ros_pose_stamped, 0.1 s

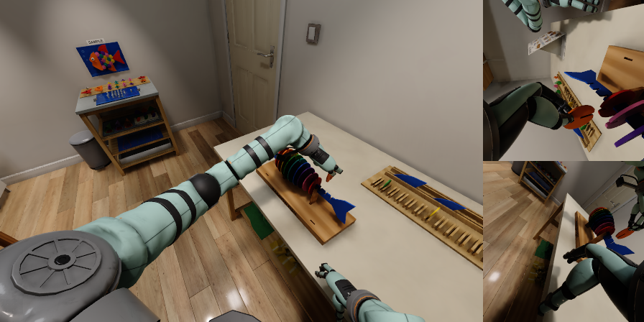R 321 -58 823, 0 0 -100, 78 62 0, 81, tips 13 -11 103, 18 88 105, 3 89 106. L 616 26 959, 59 -30 -75, 46 89 0, 1, tips 12 -33 104, 18 -46 105, 3 -45 105. Base. Head 30 37. Camera 125 43 1394, 62 40 -67, 50 -87 -5
right_pose: {position: {x: 0.3214, y: -0.0579, z: 0.8234}, orientation: {x: -0.434, y: -0.901, z: 0.000, w: 0.002}}
right_gripper: {position: 0.0806}
right_thumb: {thumb_x: 0.0127, thumb_y: -0.0107, thumb_z: 0.1032}
right_index: {index_x: 0.0179, index_y: 0.0881, index_z: 0.1046}
right_middle: {middle_x: 0.0030, middle_y: 0.0892, middle_z: 0.1057}
left_pose: {position: {x: 0.6158, y: 0.0265, z: 0.9586}, orientation: {x: 0.221, y: 0.909, z: -0.084, w: 0.343}}
left_gripper: {position: 0.0005}
left_thumb: {thumb_x: 0.0125, thumb_y: -0.0326, thumb_z: 0.1043}
left_index: {index_x: 0.0179, index_y: -0.0464, index_z: 0.1051}
left_middle: {middle_x: 0.0034, middle_y: -0.0451, middle_z: 0.1053}
base: {forward: 0.0000, left: 0.0000, turn_left: 0.000}
head: {pan: 0.523, tilt: 0.647}

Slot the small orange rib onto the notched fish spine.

right_pose: {position: {x: 0.3217, y: -0.0580, z: 0.8234}, orientation: {x: -0.497, y: -0.868, z: -0.001, w: -0.002}}
right_thumb: {thumb_x: 0.0126, thumb_y: -0.0106, thumb_z: 0.1027}
right_index: {index_x: 0.0179, index_y: 0.0891, index_z: 0.1045}
right_middle: {middle_x: 0.0031, middle_y: 0.0885, middle_z: 0.1056}
left_pose: {position: {x: 0.5890, y: 0.0406, z: 0.9674}, orientation: {x: 0.286, y: 0.894, z: -0.097, w: 0.331}}
left_gripper: {position: 0.0003}
left_thumb: {thumb_x: 0.0127, thumb_y: -0.0383, thumb_z: 0.1026}
left_index: {index_x: 0.0177, index_y: -0.0438, index_z: 0.1042}
left_middle: {middle_x: 0.0036, middle_y: -0.0426, middle_z: 0.1041}
base: {forward: -0.0001, left: 0.0000, turn_left: 0.000}
